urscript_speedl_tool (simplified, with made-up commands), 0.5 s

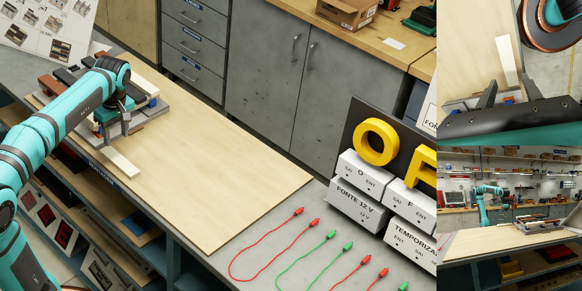R -237 1147 1323, -1 100 1, -72 0 -69, 52. Camera 2119, 3 66 75, 100 -5 0

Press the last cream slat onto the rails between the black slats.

speedl(in_tool([0.017, 0.000, 0.053, 0.00, 0.00, 0.00]), a=5)
rq_move(134)
